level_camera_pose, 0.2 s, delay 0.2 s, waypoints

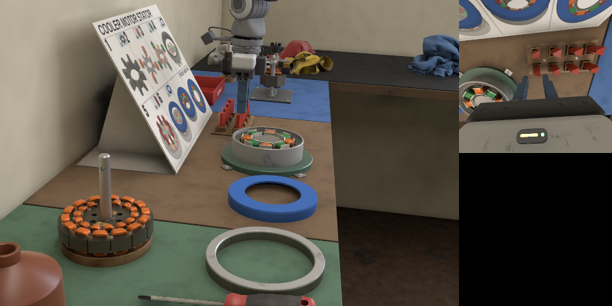R 45 312 1163, -1 100 0, 13 0 99, 30. Camera 382, 2 34 94, 100 -5 0
R511578541499600500513500599030

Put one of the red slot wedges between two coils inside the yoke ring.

R510582542500600500515500599008
